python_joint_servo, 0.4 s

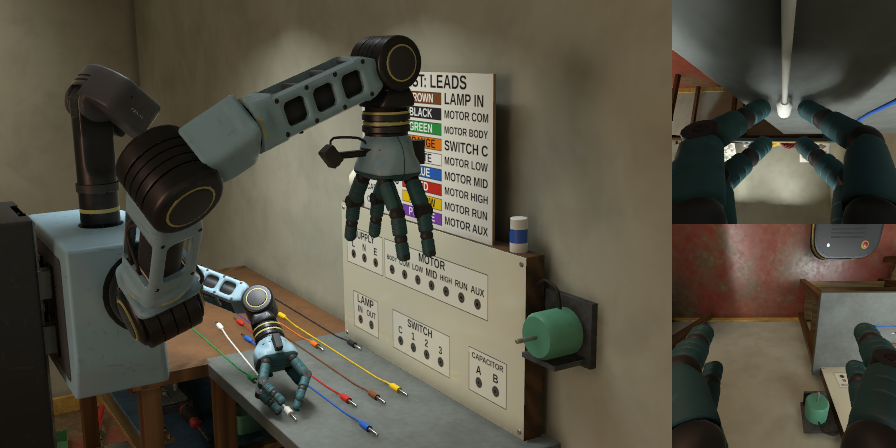R joints 18 136 4 93 -42 108 95, 320 -419 444, 0 0 -100, 0 100 0, 112, tips 19 -66 131, 19 66 131, -19 66 131, -19 -66 131. L joints 54 58 -81 109 113 -47 -160, 389 72 27, -9 -76 -64, 99 -12 0, 21, tips 18 19 131, 19 -19 131, -19 -18 131, -19 18 131. Torso joints 684. Base. Camera -242 -1355 691, 45 87 -20, 88 -47 -3
right.servo_j([0.314, 2.371, 0.068, 1.626, -0.740, 1.891, 1.663])
right.gripper.move(0.112)
right.move_thumb(0.019, -0.066, 0.131)
right.move_index(0.019, 0.066, 0.131)
right.move_middle(-0.019, 0.066, 0.131)
right.move_ring(-0.019, -0.066, 0.131)
left.servo_j([0.944, 1.017, -1.417, 1.895, 1.971, -0.813, -2.790])
left.gripper.move(0.021)
left.move_thumb(0.018, 0.019, 0.131)
left.move_index(0.019, -0.019, 0.131)
left.move_middle(-0.019, -0.018, 0.131)
left.move_ring(-0.019, 0.018, 0.131)
torso.move(0.684)
base.move(0.000, 0.000, 0.000)

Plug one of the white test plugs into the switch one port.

right.servo_j([0.311, 2.371, 0.069, 1.625, -0.739, 1.891, 1.662])
left.servo_j([0.946, 1.018, -1.414, 1.898, 1.971, -0.816, -2.787])
left.gripper.move(0.000)
left.move_thumb(0.018, 0.008, 0.128)
left.move_index(0.019, -0.003, 0.126)
left.move_middle(-0.019, -0.004, 0.125)
left.move_ring(-0.019, 0.003, 0.126)
